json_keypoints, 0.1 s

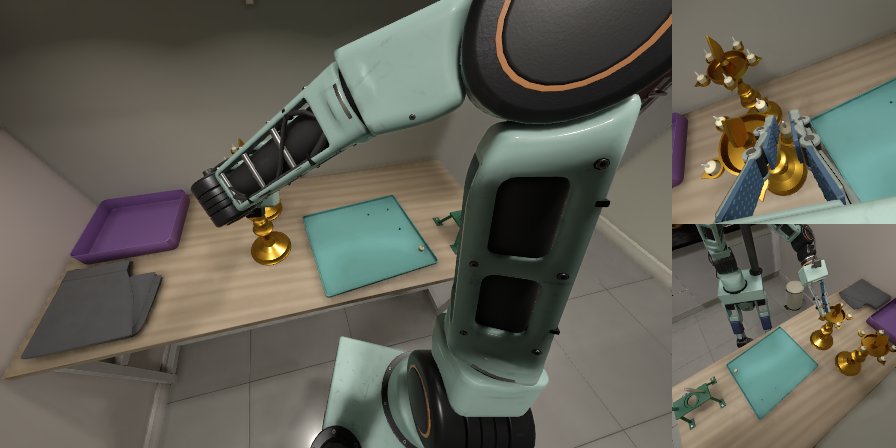R 393 420 1095, 74 23 -63, 29 -96 0, 17. Base. Camera -6 151 1503, 61 13 -78, 21 -98 0
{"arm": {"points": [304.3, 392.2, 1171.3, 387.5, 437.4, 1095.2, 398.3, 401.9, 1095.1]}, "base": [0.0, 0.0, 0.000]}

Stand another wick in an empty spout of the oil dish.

{"arm": {"points": [304.2, 391.9, 1164.5, 386.3, 438.2, 1088.4, 397.3, 405.6, 1088.2]}}
